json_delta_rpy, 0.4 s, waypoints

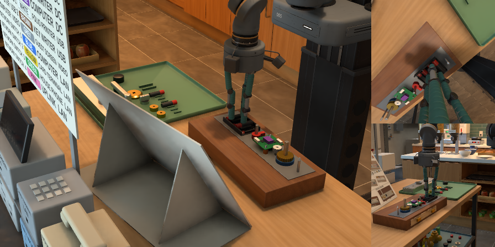R 474 225 898, 1 1 -100, -5 -100 -1, 26. Camera 1228 1229 1567, -44 -75 -49, -86 50 1

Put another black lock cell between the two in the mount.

{"arm": {"position": {"x": 0.0, "y": -0.3, "z": 2.6}, "rotation": {"roll": -0.3, "pitch": 0.0, "yaw": 0.0}}}
